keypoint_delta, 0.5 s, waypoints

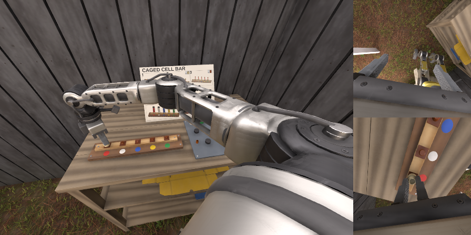R -304 384 330, 0 100 1, 67 1 -75, 17. L -447 119 -99, 0 100 0, 72 0 69, 110. Base. Head -44 38. Camera 438, 0 62 79, 100 0 0

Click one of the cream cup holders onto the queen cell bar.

R499515500513500487490499513 L499501501500499500500499500 B500500500 E501500
